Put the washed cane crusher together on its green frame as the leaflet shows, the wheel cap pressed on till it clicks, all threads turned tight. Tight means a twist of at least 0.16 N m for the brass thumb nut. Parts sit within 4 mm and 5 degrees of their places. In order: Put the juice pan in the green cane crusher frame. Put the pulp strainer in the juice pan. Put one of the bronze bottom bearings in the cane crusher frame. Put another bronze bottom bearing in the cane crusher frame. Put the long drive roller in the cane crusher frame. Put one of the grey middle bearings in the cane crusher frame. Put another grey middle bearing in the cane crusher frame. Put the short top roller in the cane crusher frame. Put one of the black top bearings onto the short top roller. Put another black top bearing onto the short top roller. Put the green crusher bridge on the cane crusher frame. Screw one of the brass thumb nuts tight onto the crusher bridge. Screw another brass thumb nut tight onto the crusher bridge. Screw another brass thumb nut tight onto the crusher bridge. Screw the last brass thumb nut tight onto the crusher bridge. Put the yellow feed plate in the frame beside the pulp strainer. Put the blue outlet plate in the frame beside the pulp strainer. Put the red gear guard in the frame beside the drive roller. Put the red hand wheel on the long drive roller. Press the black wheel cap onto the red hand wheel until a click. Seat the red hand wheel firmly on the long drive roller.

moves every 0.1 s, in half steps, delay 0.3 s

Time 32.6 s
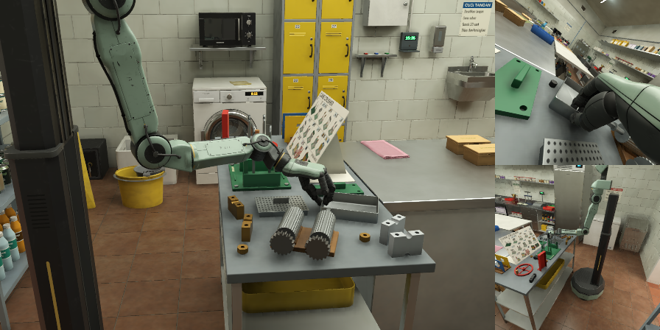C519 R559643576538592490588461474000t520549648i530566650m508567649r487548577e432591550

Rr500500497
Ri496483492r500501497
R500490500
R500482500r500501497
R500470500
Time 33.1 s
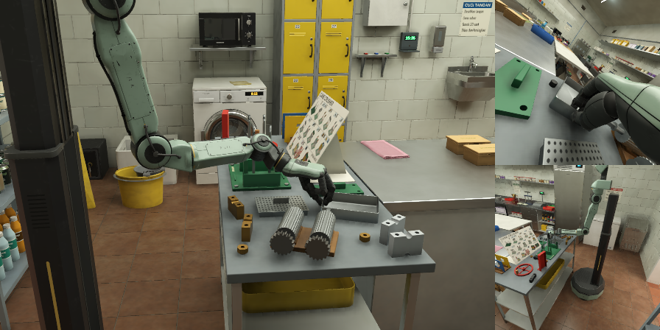C519 R559643576538592490589461474000t519550648i531566650m508567649r487549573e432591550

R500458500t505531485r500501497
R500448500
R500448500
R500466500m499484491r500501499
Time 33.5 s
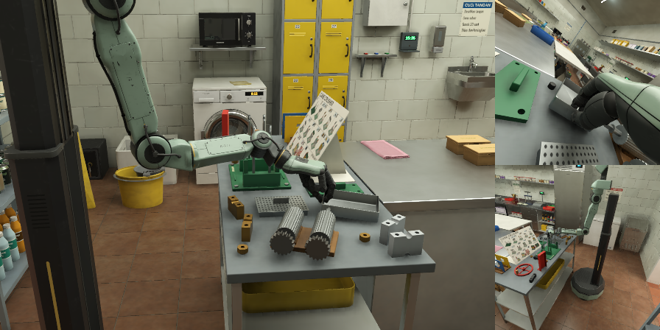C519 R559639576537592490589461474000t519550648i531566650m508567649r486550569e432592549

hold
hold
hold
Rr500497502
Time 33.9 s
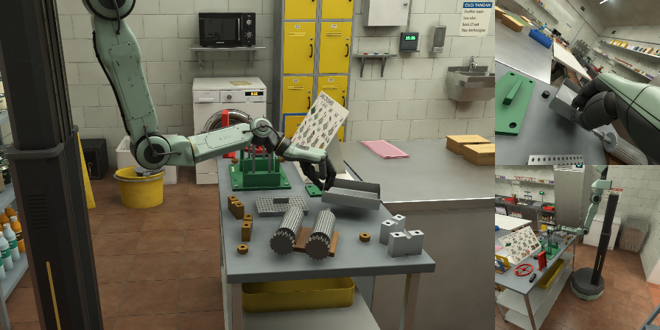C519 R559629576537592490589461474000t520550648i531566650m508567649r486551567e432592549

hold
Rr500497502
Rr500497502
Rr500497502
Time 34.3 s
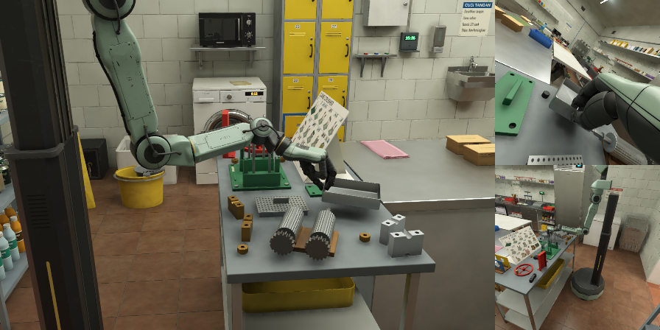C519 R559630576537592490589461474000t520550648i531566650m509567649r487549568e432592549

hold
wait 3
R498482500498498498500
R498464502498496500500
R494446507499492506500
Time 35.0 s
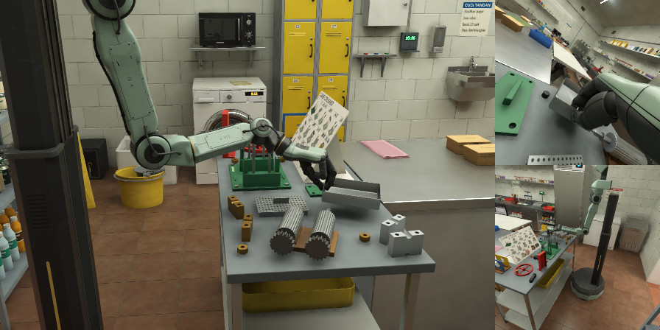C519 R559630576537592490589461474000t520550648i531566650m509567649r487545571e432592549

R489434514500486510500
R481424525501478516500
R470418535498472520500
R467416542498470520500
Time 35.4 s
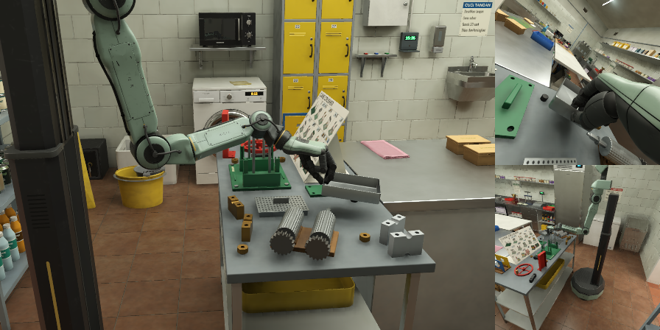C519 R558621578535593491591464479000t520550648i531566650m509567649r487545571e432591549

R464416546498472520500
R460418547496472520500
R457420550496474518500
R452422551497476514500
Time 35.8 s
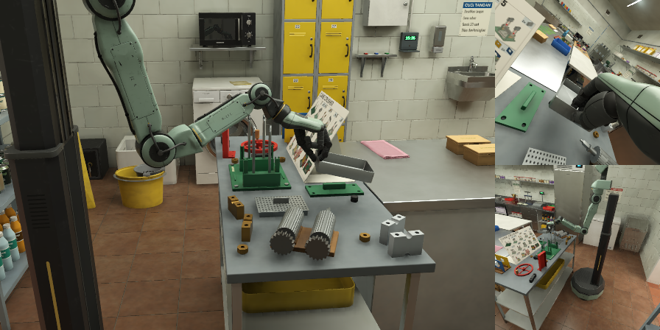C519 R552606584524597496597475496000t520550648i531566650m509567649r487545571e436591551

R450424555498480510500
R443428556497486505500
R439434559498490502500
R432442559499494496500
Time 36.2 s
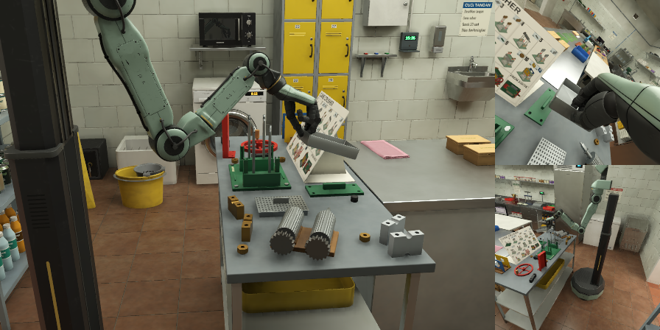C519 R541587596513599496598488517000t520550648i531566650m509567649r487545571e446587559

R428452561502500492500
R422462561503504486500
R418470560506508483500
R417482556506510481500
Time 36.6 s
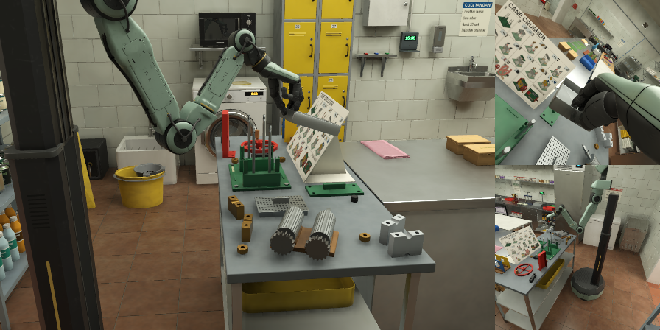C519 R529575607513599496597488523000t520550648i531566650m509567649r487545571e447585565

R420492553508512481500
R422500549508514481500
R423508547508516481500
R425516546508514481500
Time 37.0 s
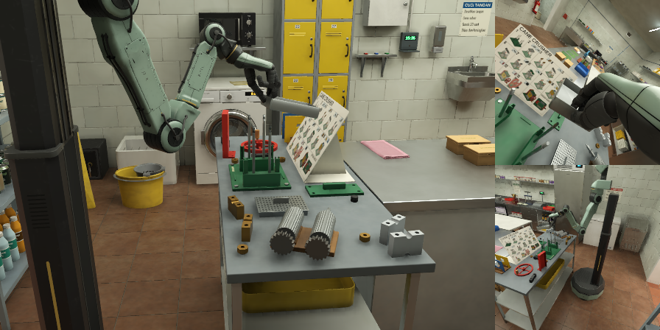C519 R510568622527596498595474516000t520550648i531566650m509567649r487545571e433588569

R432524541510512484500
R446530532507510487500
R465532519
R481530510
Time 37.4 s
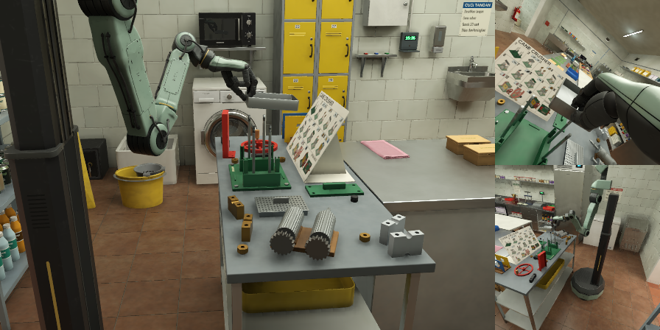C519 R494570632540591501591460503000t520550648i531566650m509567649r487545571e422590567

R493522505
R498512502
hold
R498500500
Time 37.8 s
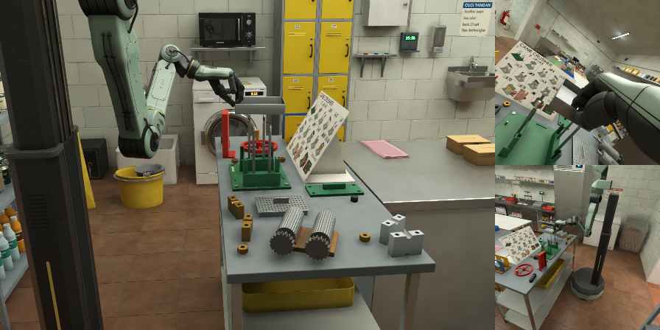C519 R488576636544590501590456499000t520550648i531566650m509567649r487545571e420591564

hold
hold
hold
R502498500500496498500
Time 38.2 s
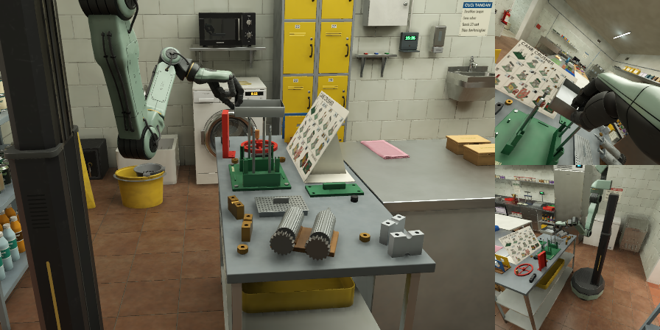C519 R487578636544590501590456500000t520550648i531566650m509567649r487545571e420591564

R502498500501492496500
R502500500499490496500
R502500500499490496500
R502502500
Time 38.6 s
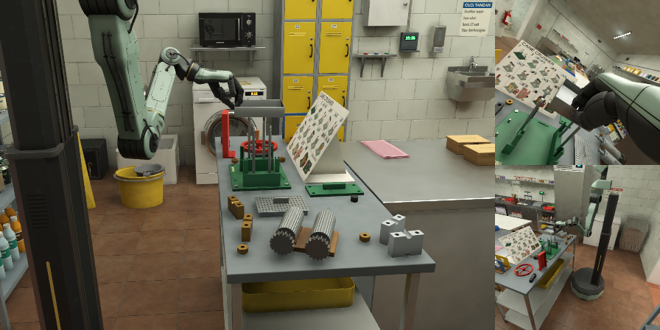C519 R487578636544590502590456502000t520550648i531566650m509567649r487545571e419591562

R502508500500498498500
R500522500502498498500
R500536500504500499500
R500554498506500499500
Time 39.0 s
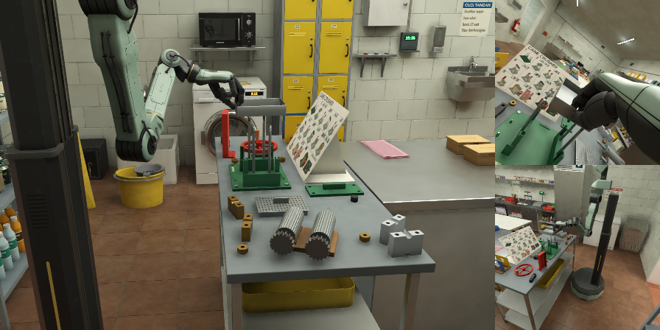C519 R488578637545589504589455507000t520550648i531566650m509567649r487545571e419591560

R500570498508500500500
R500578498510500500500
R498578498510500500500
R498568500508500500500
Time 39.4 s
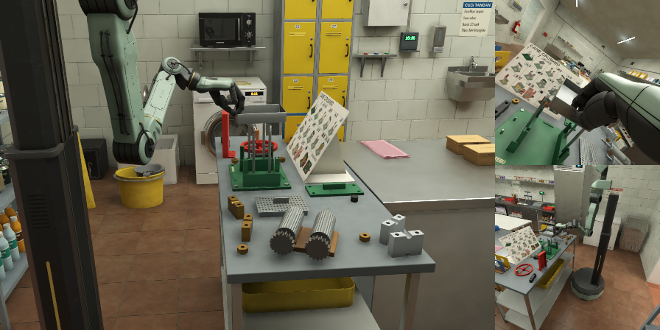C519 R488587637545589507589455506000t520550648i531566650m509567649r487545571e418592554

R498556500506500499500
R500542500504500499500
R500530498504498499500
R500514500
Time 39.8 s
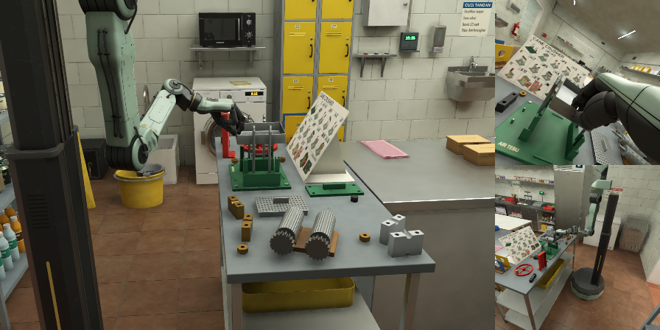C519 R488603637545589512589455503000t520550648i531566650m509567649r487545571e416593545

R498504498500500500500
hold
hold
R498504500
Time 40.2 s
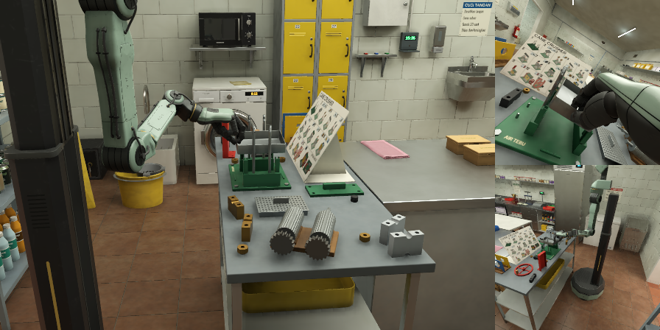C519 R488610637544588515589455502000t520550648i531566650m509567649r487545571e415593542

R498510500
R498512500
R500512500502498498500
R501508496
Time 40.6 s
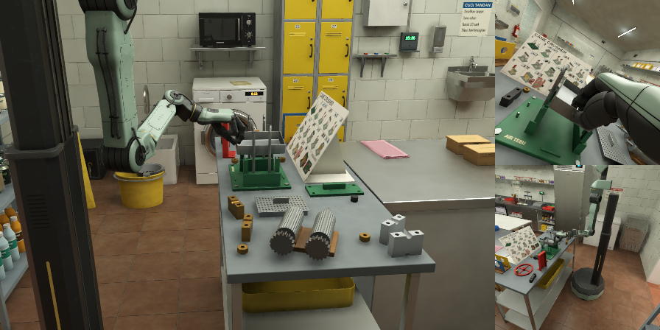C519 R488611637544589515589455502000t520550648i531566650m509567649r487545571e415593542

R500504492
R499502494498500498500
R501502494
R500504498494500499500
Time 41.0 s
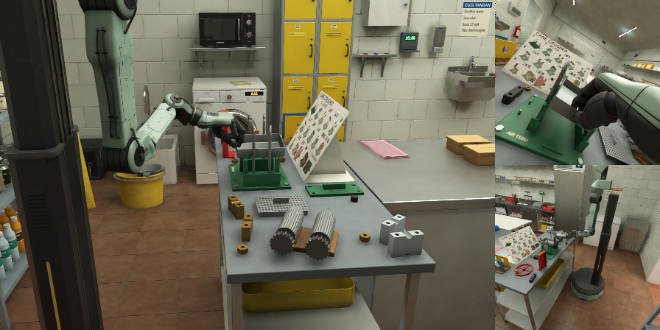C519 R488614636544588516589455502000t520550648i531566650m509567649r487545571e414593540

R500506502490502498500
R499512506491502496500
R499516506493500496500
hold
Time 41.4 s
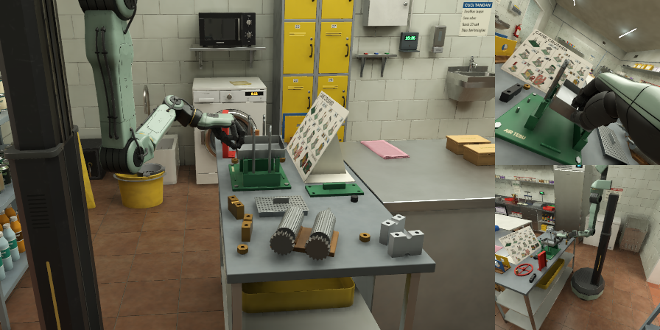C519 R488615635544589514589455503000t520550648i531566650m509567649r487545571e414593540

R498502500
hold
hold
R500498500
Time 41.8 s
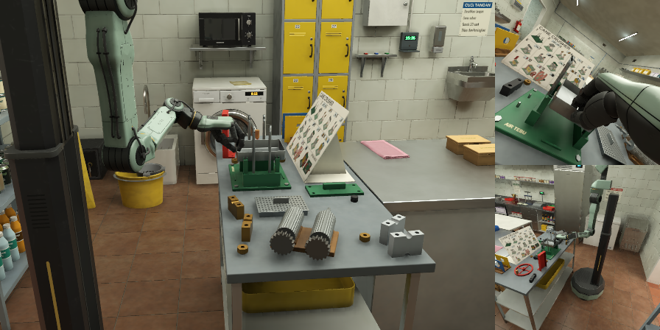C519 R488618636546588509588454505000t520550648i531566650m509567649r487545571e415593542

hold
R500506500501500496500
R496520501502498490500
R494532501503498486500
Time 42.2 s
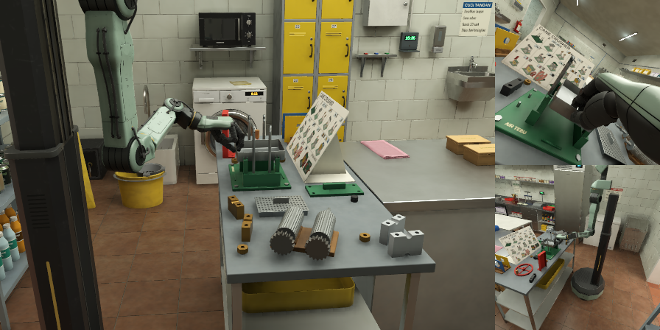C519 R488618636546589509589454505000t520550648i531566650m509567649r487545571e415593542

R496534499505498487500
R498530500504498489500
R498524500504500493500
R500518500
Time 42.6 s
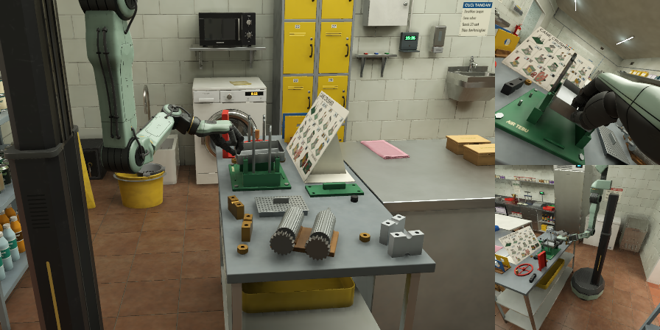C519 R487623637551585511585448505000t520550648i531566650m509567649r487545571e415593540

R500512500
R500508498
R499504496498500498500
R499502496496500499500
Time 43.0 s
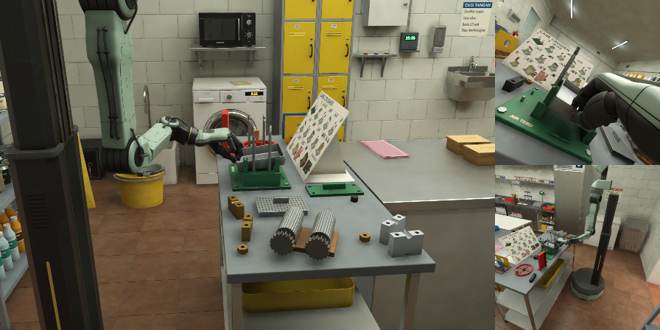C519 R487628637555583512583445504000t520550648i531566650m509567649r487545571e414593540

R500502500494500499500
R501506504492502498500
R499514506492502498500
R499514504494500499500
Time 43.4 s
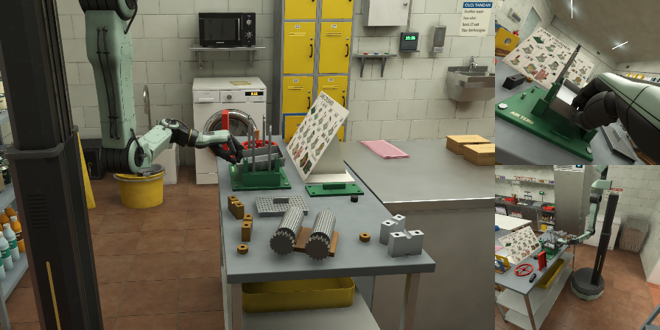C519 R487629636555583511583445506000t520550648i531566650m509567649r487545571e415593540

hold
hold
R498498500500500498500
hold
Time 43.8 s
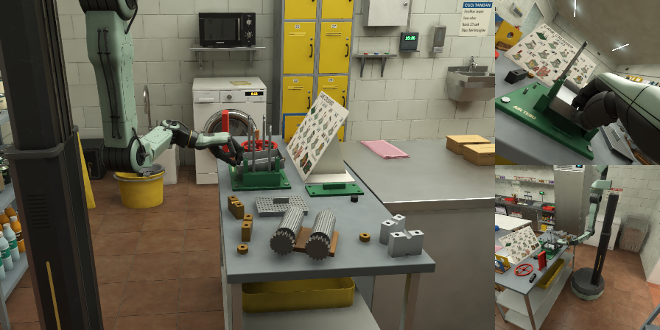C519 R487632637555583506583445508000t520550648i531566650m509567649r487545571e415593542

hold
hold
hold
R500500498
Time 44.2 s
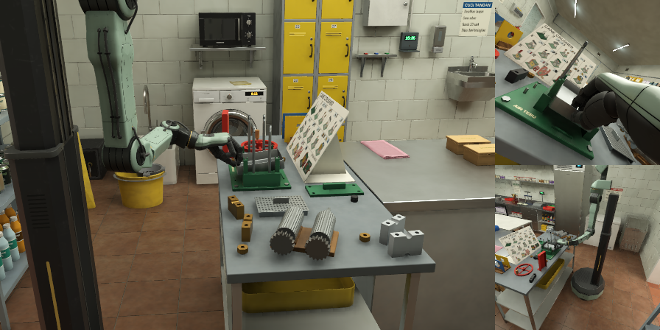C519 R487632637555583506583444508000t520550648i531566650m509567649r487545571e415593542

hold
R500500500
hold
hold
R500510500
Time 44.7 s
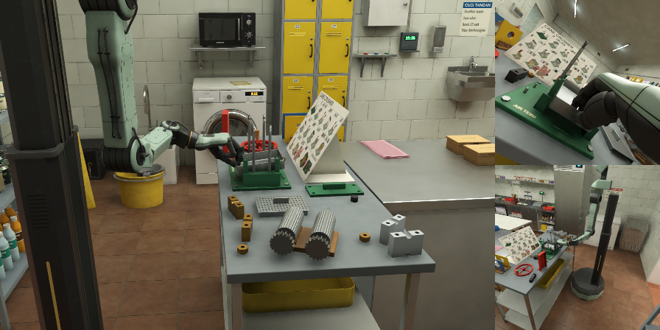C519 R487632637555583506583444508000t520550648i531566650m509567649r487545571e415593542

R502524500500502500500
R504528501499502504500
R505526503499500506500
R504520501499500506500
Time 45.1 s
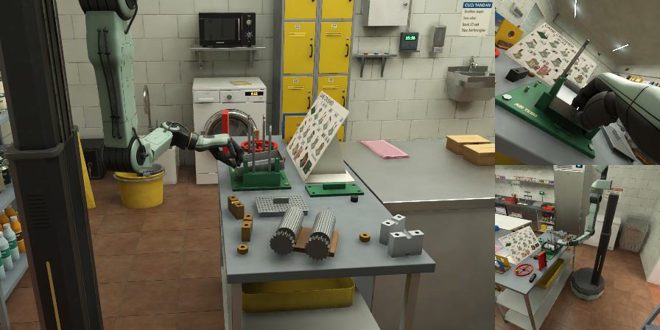C519 R488635637555583506583445507000t520550648i531566650m509567649r487545571e415593543

R500512500
R492506498
R488502498500500502500
R492500498499500504500
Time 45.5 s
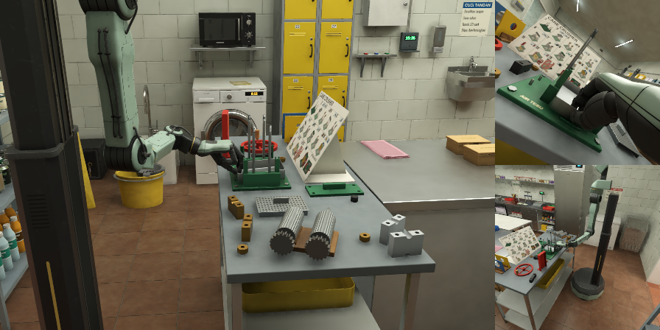C519 R488639637551586505585448507000t520550648i531566650m509567649r487545571e415593544

R500500500501498506500
R504500501500498508500
R504500501498500508500
hold
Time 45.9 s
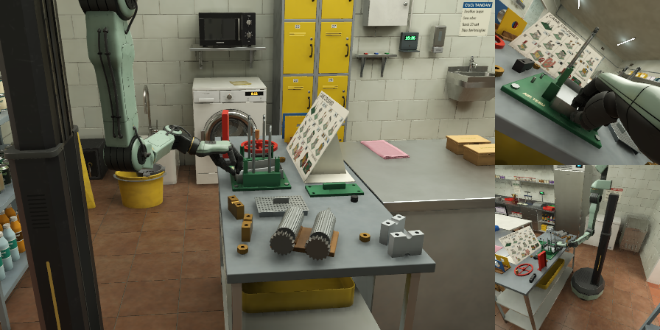C519 R487640637549587505586450507000t520550648i531567650m509567649r487545571e415593544

R502500500
hold
hold
R500502500500500500500t503523490i497487495m499488494
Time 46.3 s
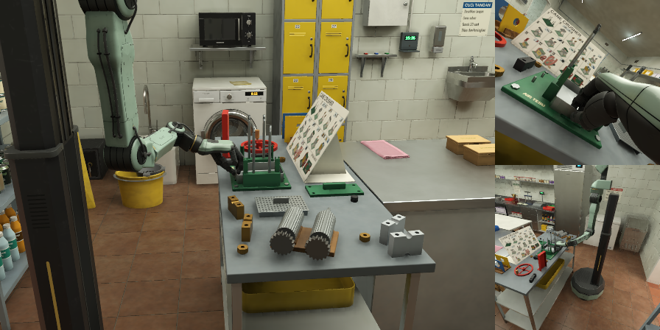C519 R487640637545589505589455508000t520550648i531567650m509567649r487545571e416593544

R500500500t501508497i499495498m500496498
R498498500t500499500i500501500m499500500
R498498500m499500500
R496492499t500499500m500500499
R492484498i500500499m500500499
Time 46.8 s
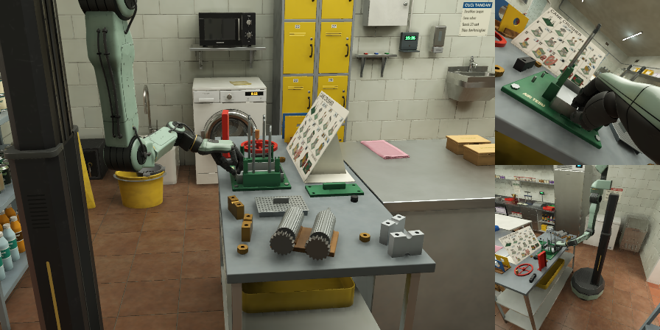C519 R487640637545589505589455508000t520549648i531568650m509569650r487545571e415593544

R484468499t500497500i500502499m500502499
R476456497t500492500i499505499m500505499r500501503
R476460497t500491500i499505499m500506499r500502505
R486472499i500503500m500503500r500501505
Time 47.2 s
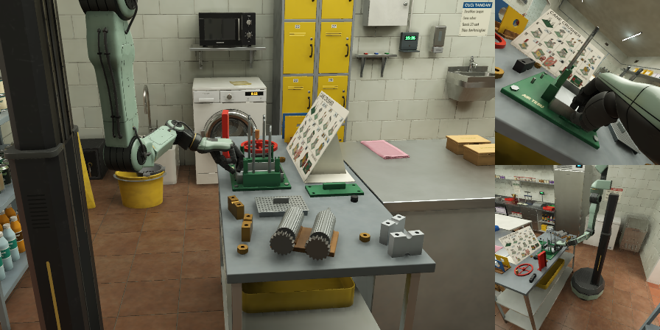C519 R486638637545589504589455508004t520548648i531571651m509572650r487545571e415593544

R494484501t500496501r500502505
R498492500r500501504
R498496500r500501503
hold
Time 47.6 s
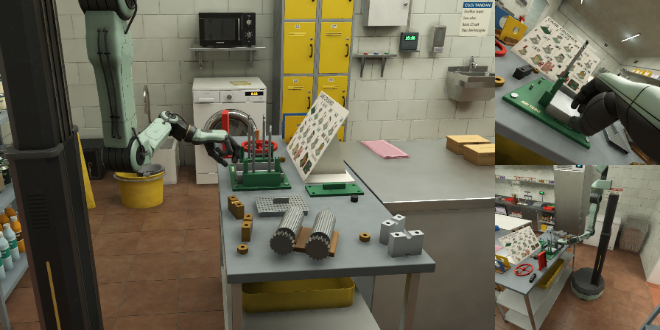C519 R482630636545589505589455508017t520539648i531575649m509576649r487547576e415593542

hold
hold
Ri500500501
Rt500495501i500507502m499495498
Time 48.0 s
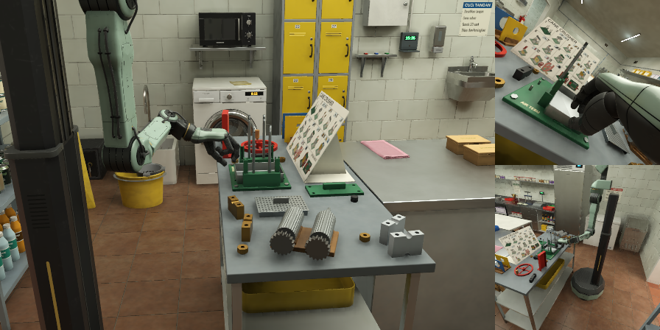C519 R482629636545589505589455508018t520538649i531575649m509575649r486548580e415593542

Rt499480503i497524504m498483483
Rt500464501i495538501m498476462
Rt500460498i491537497m500484450
Rt501469496i492526495m501496462
Ri494512496m501501481
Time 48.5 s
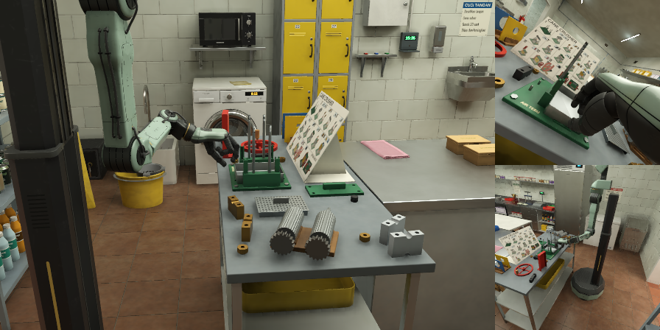C519 R482629636545589505589455508033t519525651i530592654m507562637r486548580e415593542

Rm501501494
hold
R500498500t500501500i500499500
R502484500500500502500t500505501i500496500
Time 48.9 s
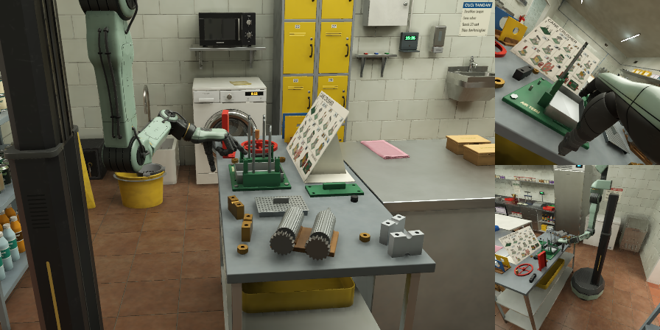C519 R482629636545589505589455508080t520489648i521623649m507552592r486548580e415593542

R504466499499498504500t500508501i500494500
R513446499496492509500t500509501i500495499
R525432499491486514500t499510500
R537422498488482518500t499510500
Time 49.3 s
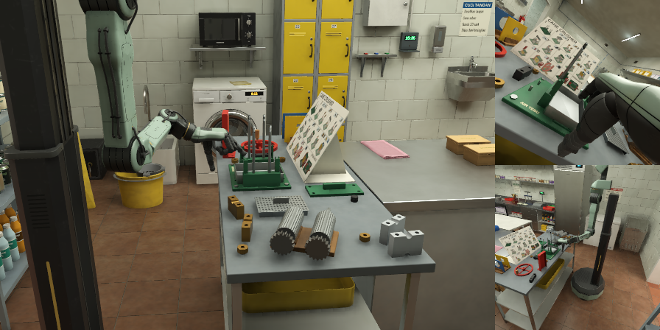C519 R482627636544590505589456508073t520491648i520613652m508552590r486548580e415593542

R547418498487478522500t500511500i500497499
R556416495485476523500t500511500i499493500
R562414495483476521500t500510500i499490500
R570414490484476519500t500510500i500490500
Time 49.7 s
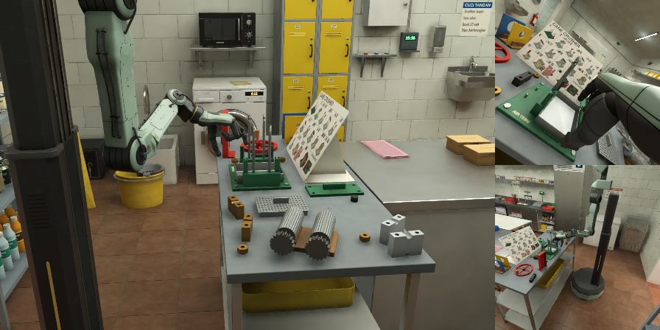C519 R488612636533594503592468521058t519504649i520609650m508552590r486548580e417593547

R573416485484474517500t500509500i500491500
R576422477485476513500t500509500i500491500
R578430467484478507500t500509500i500490500
R576454448485480501500t500509500i500489500
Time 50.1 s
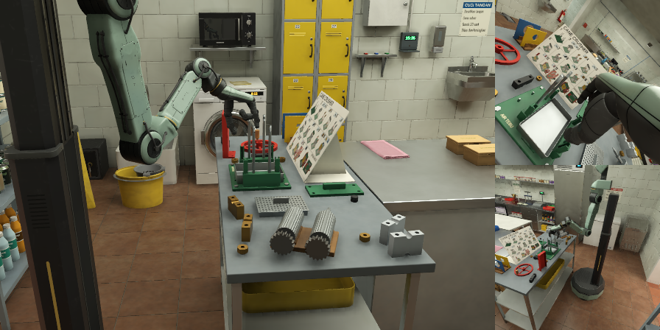C519 R499596634518598497591484539041t519515649i519599650m508552590r486548580e426591559

R572482431486482497500t500509500i500493500
R557516422488486491500t500503500i501493500
R541544419491488486500t500503500
R525566419492490482500t500503499i501493499m500500499r500501499
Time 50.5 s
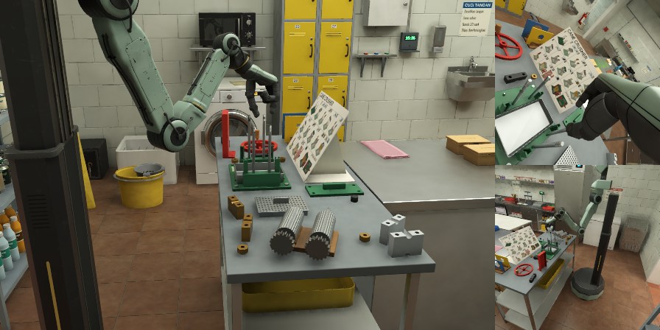C519 R518581624514598487582496557022t519528649i519585651m508552590r486548580e444585568

R514576423490492478500t500502500i500499500m499500500r500501500
R506574434492494478500i500501500
R501568445494494480500r500500501
R500556459495496483500
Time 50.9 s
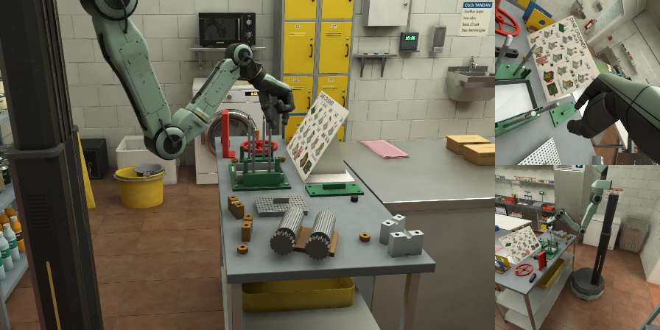C519 R527589609523596482577494564015t519532649i521579650m508552590r486548579e438589558

R500544469497498487500
R500530480498500491500
R500520488
R499510494498500498500
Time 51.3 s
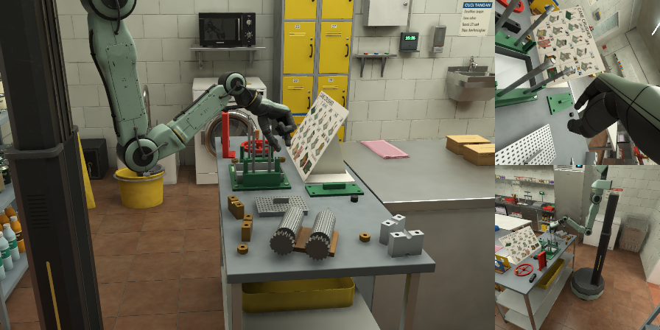C519 R528603596537590479572486568014t519532649i521580650m507552590r486549580e422593546

hold
hold
hold
B499500496
